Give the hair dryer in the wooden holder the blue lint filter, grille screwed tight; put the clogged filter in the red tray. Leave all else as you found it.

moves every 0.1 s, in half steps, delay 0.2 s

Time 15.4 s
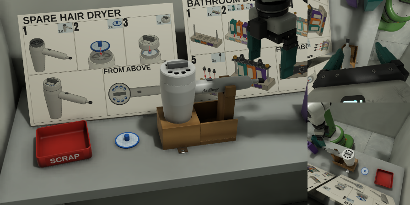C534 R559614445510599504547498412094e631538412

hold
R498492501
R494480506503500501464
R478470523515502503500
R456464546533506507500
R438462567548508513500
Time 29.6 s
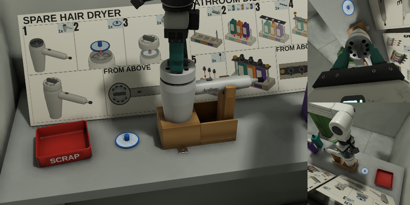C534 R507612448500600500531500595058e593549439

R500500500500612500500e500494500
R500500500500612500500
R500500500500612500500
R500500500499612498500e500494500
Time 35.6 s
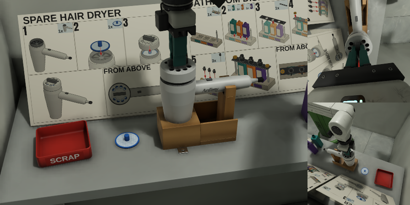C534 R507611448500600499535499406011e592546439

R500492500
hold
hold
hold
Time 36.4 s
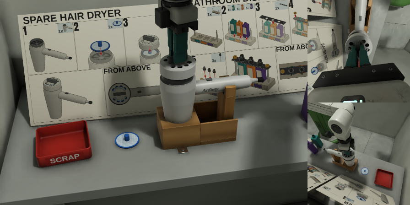C534 R506607448500600499541499409011e592544439

R430502419500514500500e430490517
R430524419500518500500e425504517
R441558432500520500500
R455586449501520502500
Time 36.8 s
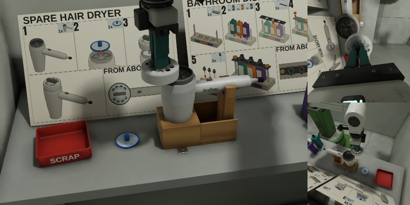C534 R493607432500600500532500405011e578542442

R470604464501520502500
R481610476501520502500
R488614486501520502500e478574498
R494614492500518500500e488572495
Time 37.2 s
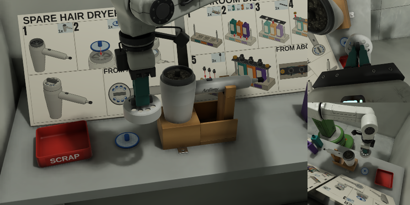C534 R485628424500600500517500402011e568556444

R496612497500516500500e491572491
R500602500501512502500e496568488
R501576502501508502500e499552489
R501548502501504502529e499528494
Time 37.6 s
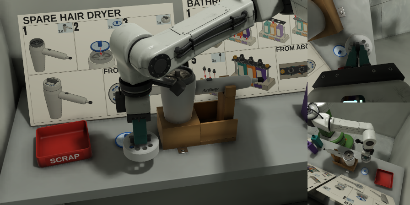C534 R484651423500600500506500400011e565571442

R500522500e498512496
R500506500500500500500
hold
hold
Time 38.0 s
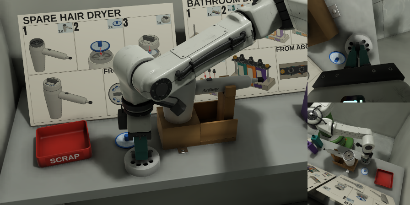C534 R484658423500600500504500400020e565575441

hold
hold
hold
hold
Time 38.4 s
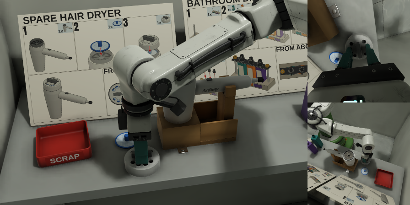C534 R484658423500600500504500400040e565575441

hold
R500482500502498499500
R500460500505494497494
R502430504519482492500
R505406509534466482500
R512390518546450471500
